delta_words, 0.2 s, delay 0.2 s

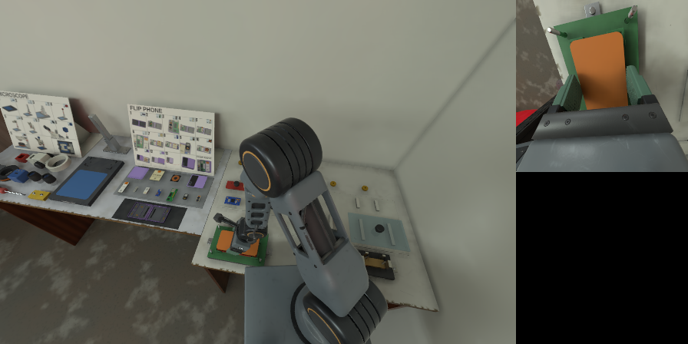R -83 727 276, -41 91 7, 18 0 98, 71. Base. Camera 1583, 0 77 64, 100 0 0

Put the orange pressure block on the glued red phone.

R down 10 close 11 B500500500
